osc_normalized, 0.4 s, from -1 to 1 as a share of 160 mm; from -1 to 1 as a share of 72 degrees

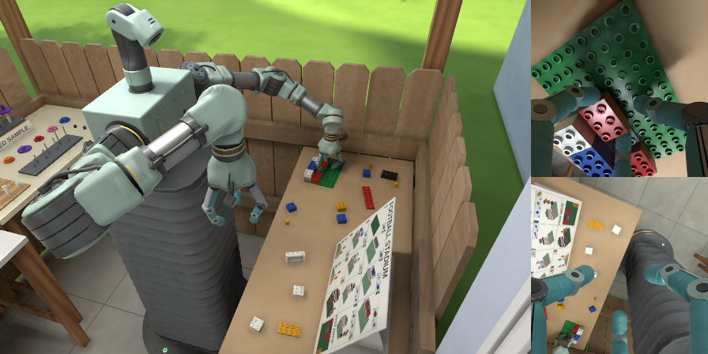R 382 -270 481, 0 0 -100, -98 17 0, 60, tips 0 -38 146, 33 19 147, -33 19 146. L 465 504 29, -5 4 -100, 99 -15 -5, 43, tips 0 25 144, 31 -13 146, -28 -11 144. Base. Camera 619 -758 1014, -25 73 -64, 96 29 -5

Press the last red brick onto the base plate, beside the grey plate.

[-0.001, -0.002, 0.000, 0.000, 0.000, 0.000, 0.15, 0.000, 0.000, 0.000, 0.000, 0.000, 0.000, 0.000, 0.000, 0.000, -0.009, -0.002, -0.007, 0.002, -0.004, -0.004, 0.61, 0.000, 0.000, 0.000, 0.000, 0.000, 0.000, 0.000, 0.000, 0.000, 0.000, 0.000, 0.000]
